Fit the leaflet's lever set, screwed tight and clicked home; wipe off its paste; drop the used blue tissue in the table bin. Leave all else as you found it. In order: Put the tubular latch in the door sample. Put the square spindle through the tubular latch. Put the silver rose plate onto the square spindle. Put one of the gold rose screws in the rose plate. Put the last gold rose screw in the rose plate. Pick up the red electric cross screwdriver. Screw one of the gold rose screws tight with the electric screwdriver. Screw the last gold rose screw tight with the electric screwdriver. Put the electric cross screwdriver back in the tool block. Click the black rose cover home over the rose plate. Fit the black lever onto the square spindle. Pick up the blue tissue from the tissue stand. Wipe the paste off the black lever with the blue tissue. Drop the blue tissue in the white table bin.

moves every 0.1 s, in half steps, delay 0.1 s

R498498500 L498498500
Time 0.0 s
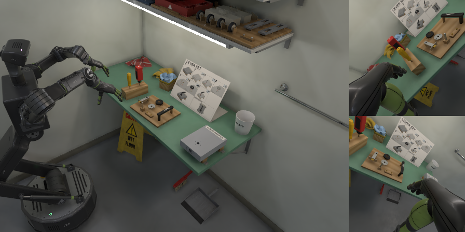C539 R415712551499600500588501547096t515488623i521606624m504606625r487607622l472604602e368655467 L378729643501600499412501453096t515512623i521394624m504394625r487393622l472396602e302707679

R498494500 L498494500
R498482500e500484500 L498482500e500484500
R498468500e500468500 L498468500e500468500
R498454500e500458500 L498454500e500458500
R496446499e498456500 L498446500e502454498
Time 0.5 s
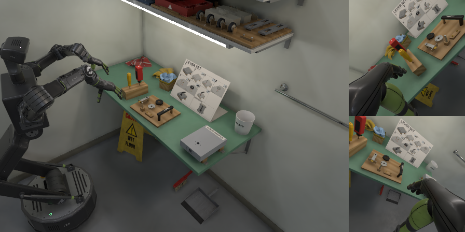C539 R415706551499600500588501547096t515488623i521606624m504606625r487607622l472604602e368649467 L378723643501600500412501453096t515512623i521394624m504394625r487393622l472396602e302701679

R496448499e498456500 L498448500e502456498
R498454500e500458500 L498454500e500458500
R498458500e502460500 L498458500e500460500
R498458500e502458500 L498460500e500460500
R498456500e500456500 L496456499e500458500
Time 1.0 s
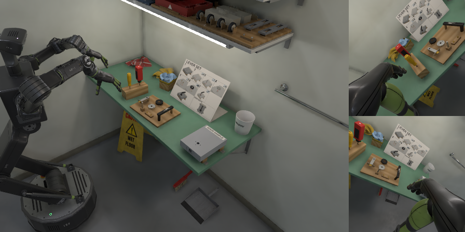C539 R415693551499600500588501547096t515488623i521606624m504606625r487607622l472604602e368638467 L379711643501600500412500453096t515512623i521394624m504394625r487393622l472396602e303690679

R498458500e500456500 L496456499e500458500
R498456500e500458500 L498456500e500458500
R496460499e502460500 L498462500e500460500
R496472499e504462501 L498472500e498466502
R498488500
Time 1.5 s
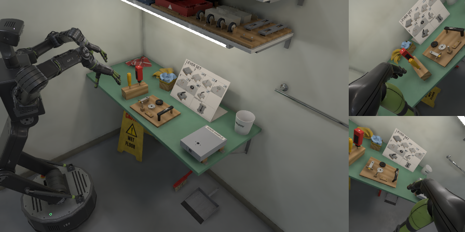C539 R415683551499600500588501547096t515488623i521606624m504606625r487607622l472604602e368626467 L379700643501600499412501453096t515512623i521394624m504394625r487393622l472396602e302679679

hold
hold
L496494497
hold
hold
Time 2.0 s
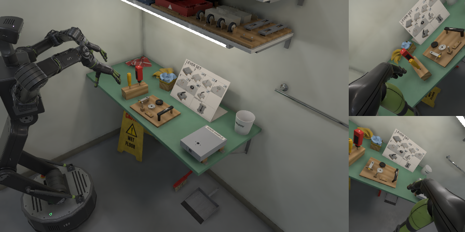C539 R415683551499600500588501547096t515488623i521606624m504606625r487607622l472604602e368626467 L378700643501600499412501453096t515512623i521394624m504394625r487393622l472396602e302679679

R499496496
R504494493502500498500
R509488486
R515484478505500497500
R518482471507502497500
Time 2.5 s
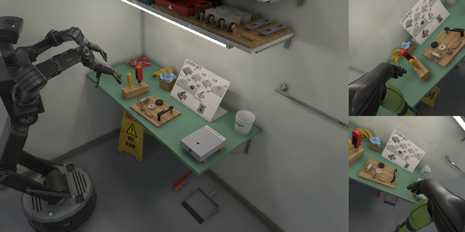C539 R417681549500600502588499547096t515488623i521606624m504606625r487607622l472604602e368628464 L379700643501600499412500453096t515512623i521394624m504394625r487393622l472396602e302679679

R524480464509502498500
R529478457509500496500
R533478450511500494500e492540458
R534482444511500496500
R535486440513500497500
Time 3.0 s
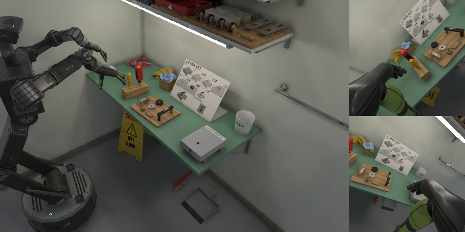C539 R426676537503599511588492546096t515488623i521606624m504606625r487607622l472604602e366639452 L379700643501600499412501453096t515512623i521394624m504394625r487393622l472396602e302678679

R535492438513498495500
R537500436515498495500e498574459
R537510438515496497500e499580463
R536518444515492497500e504588470
R534530452515490497500e510596480
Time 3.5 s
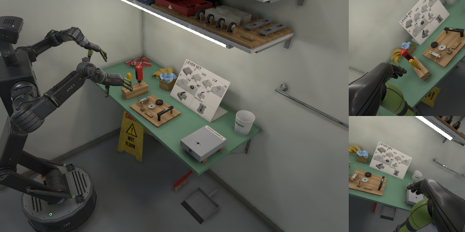C539 R437678521506596526586482547096t515488623i521606624m504606625r487607622l472604602e367661442 L379700642501600499412501453096t515512623i521394624m504394625r487393622l472396602e302679679

R532540462515488497500e515604489
R531548476515486495500e519606498
R532558492517484495500e526604513
R533570511515480497500e529606526
R532580533513474498500e538602542
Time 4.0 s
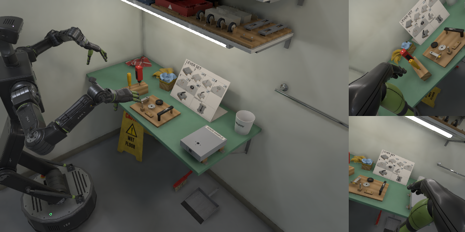C539 R447693517503591542578472556096t515488623i521606624m504606625r487607622l472604602e372690443 L379701642501600500412500453096t515512623i521394624m504394625r487393622l472396602e302679679

R531590557508472500500e545594558
R526600583504468499500e552584574
R518600602500464498500e555566583
R510592612497462495500e554546584
R500582618493460494500e552528586 L496498501
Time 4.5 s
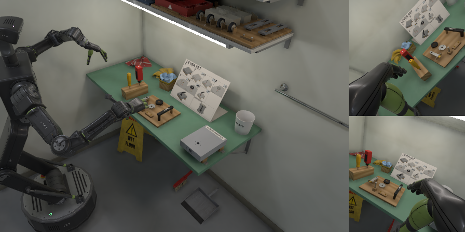C539 R453719539490590543556469577096t515488623i521606624m504606625r487607622l472604602e386710463 L379700643501600500412500453096t515512623i521394624m504394625r487393622l472396602e302679679

R490570618489460492500e550516588
R485560615486460487500e546504587
R479550612487462485500e542496584
R478540606485462485500e538486583
R477532595485462483500e534482582
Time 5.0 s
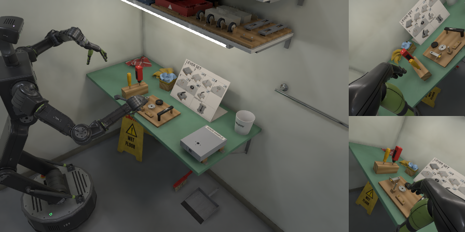C539 R449736570486595527521476595096t515488623i521606624m504606625r487607622l472604602e398711486 L379700643501600500412500453096t515512623i521394624m504394625r487393622l472396602e302678679

R477524585486464481500e529478577
R479518575486466479500e524474572
R483512564486470479500e519474567
R485506552486474481500e514472560
R487504542487476483500e512472553
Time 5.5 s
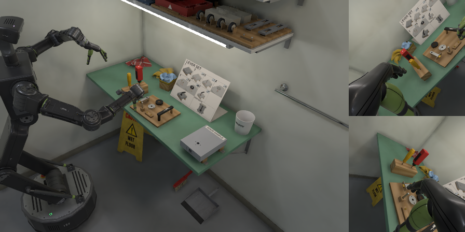C539 R445742588497599511487489599096t515488623i521606624m504606625r487607622l472604602e403704504 L379700643501600500412501453096t515512623i521394624m504394625r487393622l472396602e302678679

R491500535489480483500e509476547
R494500527491484486500e507478538
R496498520492486488500e504480531
R496496511495490493500
R497496505497494495500
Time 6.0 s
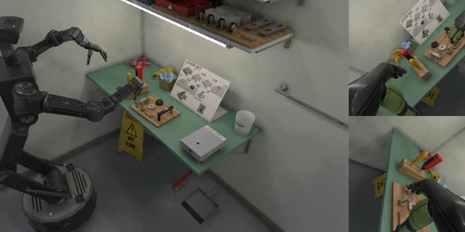C539 R444742595507600503472499596096t515488623i521606624m504606625r487607622l472604602e405698513 L378700643501600499412501453096t515512623i521394624m504394625r487393622l472396602e302678679

hold
R498498500
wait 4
R496496497
R495496497
hold
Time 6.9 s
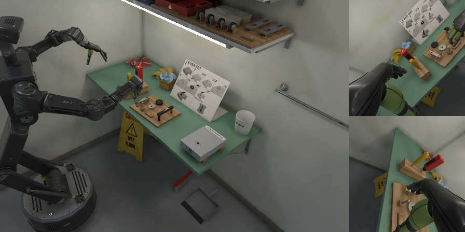C539 R444742596508600502471500596096t515488623i521606624m504606625r487607622l472604602e405698513 L378700643501600499412500453096t515512623i521394624m504394625r487393622l472396602e302678679

hold
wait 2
Ri501500500m501500500r500484501l500495502
Ri502500500r500456492l502471507
Ri502500500m502500500r502439465l506443491
Rr503454448l507443463
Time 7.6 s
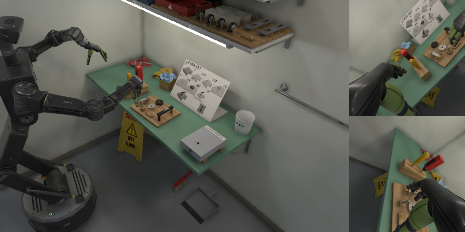C539 R444742595508600502471500596096t515488623i523605624m505606625r488559610l474570608e405698513 L378700643501600499412500453096t515512623i521394624m504394625r487393622l472396602e302678679

Rl504469455
Rr501497482l500493469
Rl500500490
Rt500503501i500496501m500496500r500501496l501501495
R498504498t500512501i500485501m500488500
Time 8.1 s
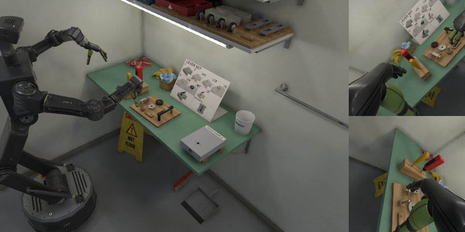C539 R444742595508600502471500596096t515488623i523604625m506605625r490540569l479538561e405698513 L378700643501600499412501453096t515512623i521394624m504394625r487393622l472396602e302678679

R498512498m500488500
R498516498t500512500i501489500m500488500r500500499
R498516500t500511500i501489500m500488500
R498510500t500513500i500488500m500488500
Rt500513500i500489500m500488500
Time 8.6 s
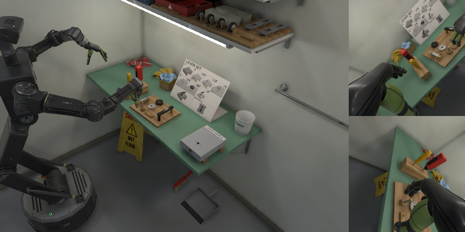C539 R444746595508600502471500596060t515508624i524582626m506585625r490540566l479539559e404700513 L378700643501600499412500453096t515512623i521394624m504394625r487393622l472396602e302678679

R496498497t500511500m500488500
Rt500509500i500495500m500495500
Rt500502500i500496500m500495500
Rt500503500 B501497504
Rt500503499i500497499m500497499r500500499 B504490516
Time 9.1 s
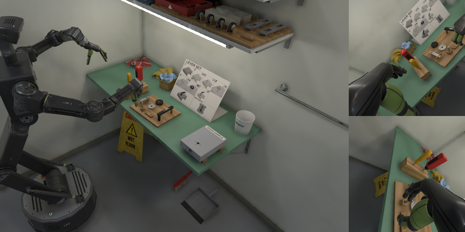C539 R444746596508600502470500596038t515519624i524573626m506573625r490540566l479539559e405700513 L378700643501600499412501452096t515512623i521394624m504394625r487393622l472396602e302678679

Rt501511498i499494499m500494498r500500497l500500498 B509480531
Rt500501500i499500500m501500500r499500500l500500501 B513470545
Rt500497501i500502501m500502501r500500501l500500501 B517462557
Rm500503501 B520457566
B522454571
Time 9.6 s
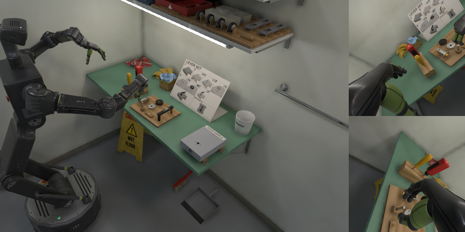C539 R449746611508600504454500589035t515522624i523572626m506572625r490540566l479539559e425700523 L376700646501600500422501438096t515512623i521394624m504394625r487393622l472396602e295678668

B522453572
B522455570
B520459564
B517464555
B512472543
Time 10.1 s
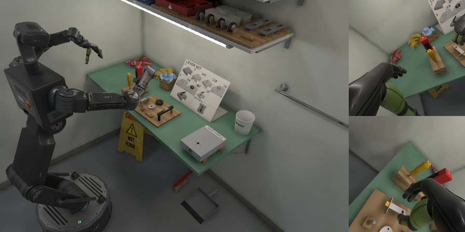C539 R451746634506600506434500575036t515521625i524572626m506572625r490540566l479539559e449700543 L372700650501600500440500420096t515512623i521394624m504394625r487393622l472396602e287678651

R494496499 B508481529
B504491514
hold
hold
hold
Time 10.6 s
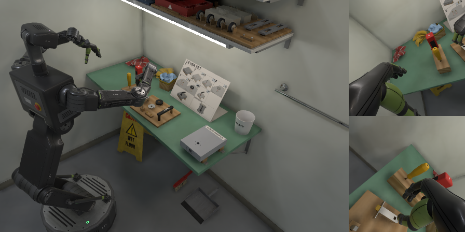C539 R450746639506600506429500571036t515521625i524572626m506572625r490540566l479539559e454700548 L370700651501600500444501417096t515512623i521394624m504394625r487393622l472396602e285678647

hold
hold
hold
hold
hold
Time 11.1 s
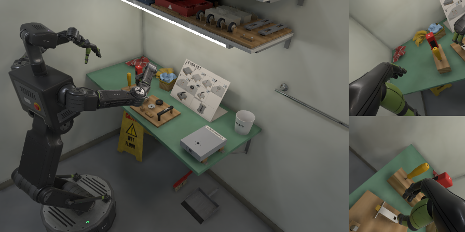C539 R450746639506600506430500571036t515521625i524572626m506572625r490540566l479539559e454700548 L371700651501600500444500417096t515512623i521394624m504394625r487393622l472396602e286678647

R502508492
R504524489500502500500
R504546489
R504560491
R504554493
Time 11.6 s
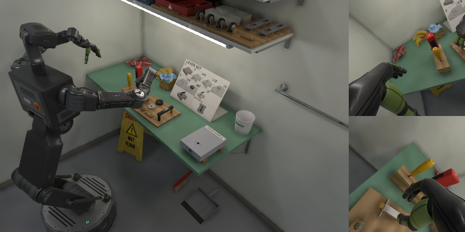C539 R451755637506600506430500572036t515521625i524572626m506572625r490540566l479539559e453705546 L370700651501600500444501417096t515512623i521394624m504394625r487393622l472396602e286678647

R501534496
R498516498
hold
hold
hold
R496510497
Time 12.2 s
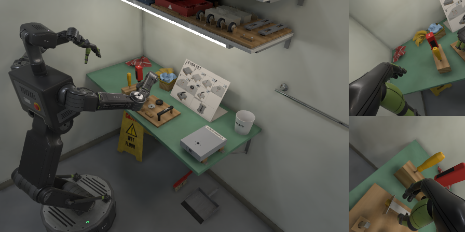C539 R451760637506600506430500572036t515521625i524572626m506572625r490540566l479539559e452707546 L370700651501600500444501417096t515512623i521394624m504394625r487393622l472396602e286678647

R496524497
R496536497500502500500
R496538497
R496534497
R498524498
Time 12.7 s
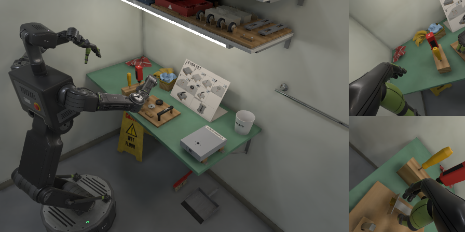C539 R451769637506600506431500572036t515521625i524572626m506572625r490540566l479539559e450711547 L370700651501600500444500417096t515512623i521394624m504394625r487393622l472396602e286678647

R498512498
hold
hold
hold
Rt500512500i500488500m500488500
Rt500512498i500493499m500495499r500500499l500500499
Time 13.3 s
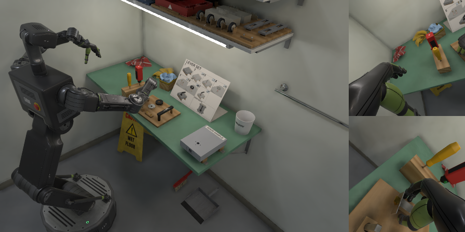C539 R451771637506600506431500572035t515522625i524572626m506572625r490540566l479539559e449712547 L370700651501600500444501417096t515512623i521394624m504394625r487393622l472396602e286678647

Rt500505500i500495499m500497500r499500500l500499500
Ri500497500m500497500
Rt501515495i499489497m500491497r500501499l500500499
Rt504532486i497482494m499484493r501500497l501500497
Rt505539480i497480491m499482491l501501497
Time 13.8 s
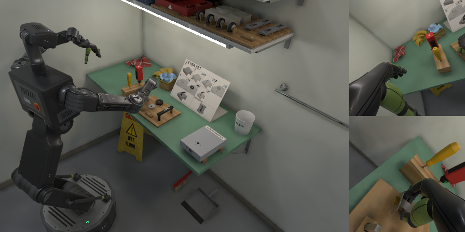C539 R451771637506600506431500572015t515532624i524561625m506562624r490540565l478539559e449712547 L370700651501600500444500417096t515512623i521394624m504394625r487393622l472396602e286678647

Rt504534483i497481492m499484492r500500497l501501497
Rt504532485i497481493m499484493r500500497
Rt504530487i497483494m499485494r500500497l500500498
Rt503526489i498484494m499487494r500500497l500500498
Rt503523491i499486495m499489495r500500497l500501498
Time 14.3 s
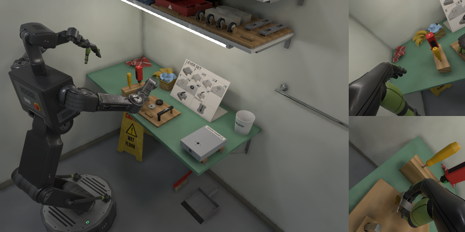C539 R451772637506600506431500572014t515533623i523562625m506562625r491540560l479540554e449712547 L370700651501600500444500417096t515512623i521394624m504394625r487393622l472396602e286678647

Rt502519493i499488496m499491496l500501498
R498488498t502516495i498490497m500492497r499501498l500501498 L505502497500502500500
R498474498t501514495m500493497 L513510497500506500500
R498450498i498491497l500501499e513476498 L528526493500514500500
R497426495500498500500r500501499e518466493 L545542491500522500500
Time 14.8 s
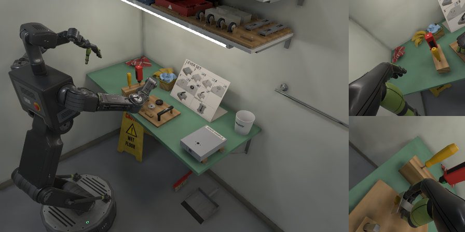C539 R451768637506600506431500572015t515532624i523562625m506562625r490541557l478541552e451710546 L372702651501600500441500419096t515512623i521394624m504394625r487393622l472396602e288680648

R492416478500494500500t502518494i499489496m500492496e525468479 L558556487500528500500
R481422451500488500500t502522493i499488496m500490496r500502499e532476455 L566562485500532500500
R477438424500484500500t503523492i498487496e535484436 L568562485500532500500
R476458405500480500500e534490423 L564560486502530498500
R480478396500480502500t502522492i498488496 L551548488502524498500
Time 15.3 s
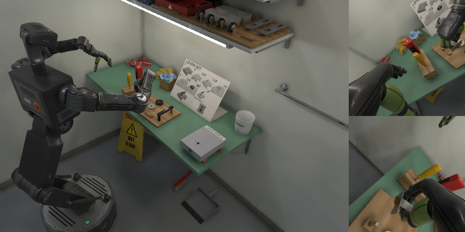C539 R447749625506600507424500565015t515532624i524561626m507562625r490543556l478542551e460704532 L389718648500600499422499438096t515512623i521394624m504394625r487393622l472396602e297688648

R483494392500482502500t502520493m499491496 L534532493500516498500
R485508395500482500500t502518494i498489496 L517516495500510498500
R486520399498480500500t502517494i498490496m499492496 L505506497
R488524416498482502500t502516495i498491497m500493497
R493520443500488502500
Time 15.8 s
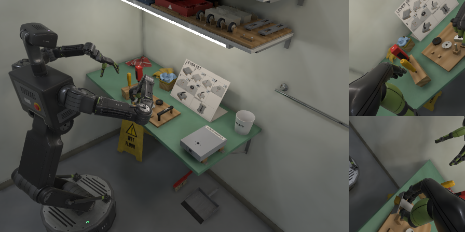C539 R443751598505600508414500551015t515532624i523561625m506562625r490543556l478542551e464704509 L396725646500600500415500447096t515512623i521394624m504394625r487393622l472396602e301691647

R496514471500494502500t502518494i499490497
R496506489
R496500497498498500500
hold
hold
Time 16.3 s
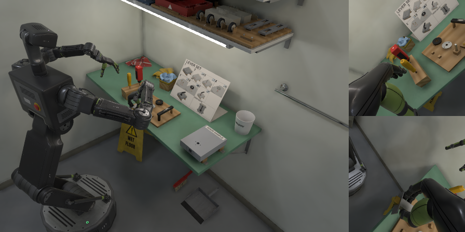C539 R443753592504600508412500547015t515532624i524561626m507562625r490543556l478542551e464705506 L396725646501600500415501447096t515512623i521394624m504394625r487393622l472396602e301691647

R498496498t502517495
hold
L496496499
L494496499
Rt502516495i498491497
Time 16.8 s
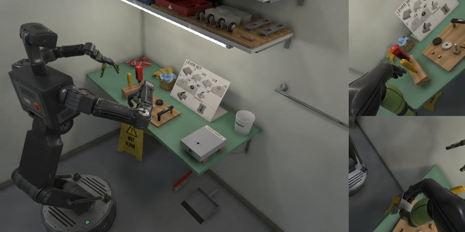C539 R443753592504600508412500547015t515532624i524561625m507562625r490543556l478542551e464705506 L396724646501600500415501447096t515512623i521394624m504394625r487393622l472396602e300691647

Rt502515495i498492497
Rm499494497
hold
Rt503516495i499491497m499493497 B501496493
Rt503518494i499490496m499492497 B503488481
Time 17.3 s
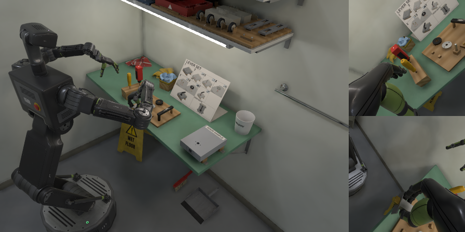C539 R443753592504600508412500547015t515532624i523561625m506562624r490543556l478542551e464705505 L396724646501600500415501447096t515512623i521394624m504394625r487393622l472396602e301691647

Rt503519493i498489496 L503498496 B506478467
Rm500492497 B507469454
Rt502520493 B508461442
Ri498488496m500491496 B509456434
B510452428
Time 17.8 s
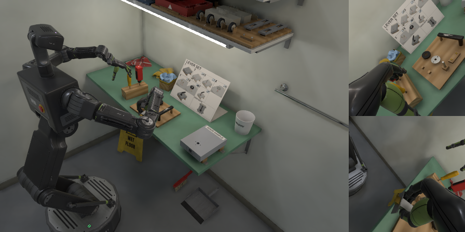C539 R466753568505600507421500561015t515532624i523561625m506562625r490543556l478542551e474704475 L428725629501600500408501462096t515512623i521394624m504394625r487393622l472396602e340691645

B510451426
Ri499488496 B510451427
B510454430
B509458437
B508465446
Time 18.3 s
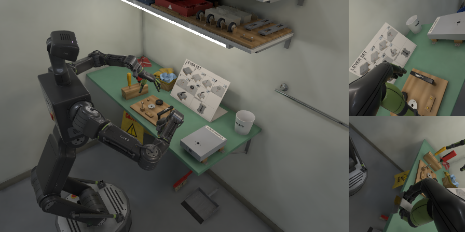C539 R496753520507600505440500580015t515532624i524561625m506562625r490543556l478542551e478704430 L475724589500600500401500488096t515512623i521394624m504394625r487393622l472396602e393691629

B506472458
B504481471
B502491486
Rt502519494i498489497m499492497
hold
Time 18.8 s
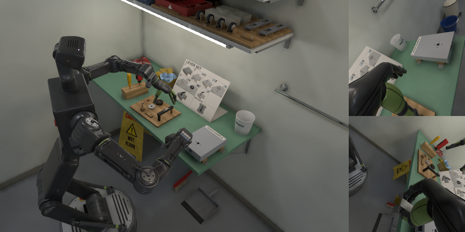C539 R503753498507600505449500586015t515532624i524561625m506562625r490543556l478542551e476705414 L491724568500600500400500499096t515512623i521394624m504394625r487393622l472396602e410691620

hold
Rt502517494i498490496
Rt502516495m500493497
Rt502515495i499491496m500494497
Rt502516495i499491497
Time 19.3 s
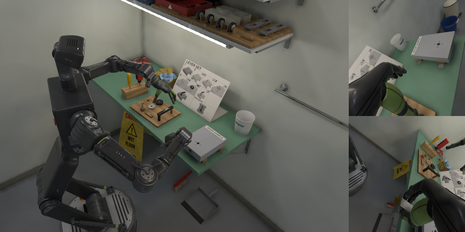C539 R503753499507600504449500586015t515532624i523561625m506562625r490543556l478542551e476705414 L491724569501600500400501499096t515512623i521394624m504394625r487393622l472396602e410691620

Rt502517494i499490497m500493497
Rt502519494m500492497
Rt502519493i498489496
R504502501500498500500t502518494 L503504496500502500500
R514508503500494500500 L510512490500508500500
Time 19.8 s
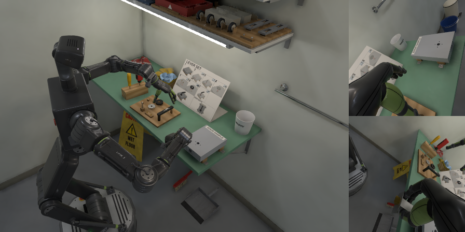C539 R503753499507600504449500586015t515532624i524561625m507562625r490543556l478542551e476705415 L491724569501600500400501499096t515512623i521394624m504394625r487393622l472396602e410692620

R529520506500486500500 L524530480500516500500
R547532510500478500500 L536546473500522500500
R551542512500478498500 L548556467500526500500
R542548515498484498500 L552562464500530500500
R526544511498492500500 L550560463500530498500
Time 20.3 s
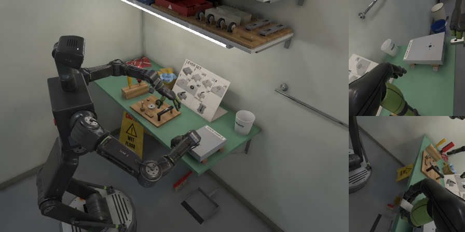C539 R514762501507600506437500577015t515532624i524561625m507562625r490543556l478542551e481709427 L501736562500600500402500517096t515512623i521394624m504394625r487393622l472396602e418698612

R513532509 L544556464498528498500
R503516505500500498500 L535542470498524498500
L522528480500516500500
L510512492
L500504498500502498500
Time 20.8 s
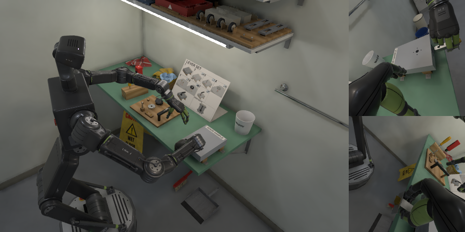C539 R517769502507600506435500576015t515532624i524561625m507562625r490543556l478542551e481711431 L511748555499600500407499538096t515512623i521394624m504394625r487393622l472396602e424702604

hold
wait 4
R498496502
hold
hold
R503498507504504499500
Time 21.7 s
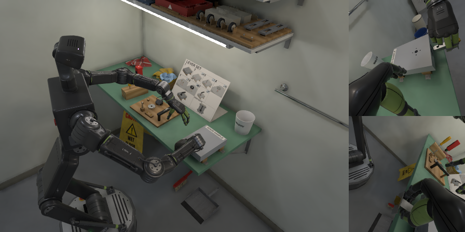C539 R517768503507600506435500576015t515532624i524561625m507562625r490543556l478542551e481711431 L511749555500600500407500538096t515512623i521394624m504394625r487393622l472396602e424702604

R507500514507508497500
R512500519505506497500
R518498522
R522496523
R522496523t503518494i498490497
